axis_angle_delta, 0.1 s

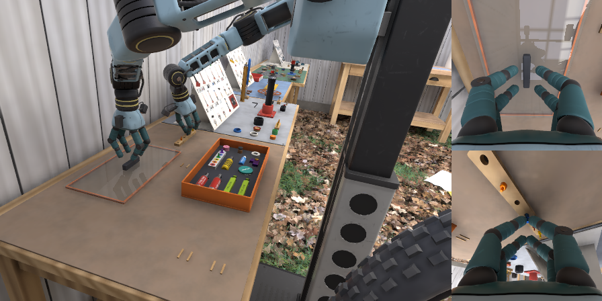R 482 -210 36, -15 -30 -94, 89 -46 0, 2, tips 19 -7 132, 19 10 132, -19 6 131, -19 -7 131. L 522 103 54, 0 0 -100, -100 -5 0, 26, tips 18 21 131, 19 -21 131, -19 -21 131, -19 21 131. Base. Camera 36 707 422, 28 -86 -42, -94 -34 8

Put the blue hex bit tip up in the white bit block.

right position: -0.3 0.2 1.3; gripper: 0.0; thumb: 0.0 0.2 -0.1; index: 0.0 -0.4 -0.2; middle: 0.0 -0.1 0.0; ring: 0.0 0.1 -0.1
left position: 0.0 0.0 0.0; thumb: 0.0 0.0 0.0; index: 0.0 0.0 0.0; middle: 0.0 -0.1 0.0; ring: 0.0 0.0 0.0
base: 0.0 0.0 0.0
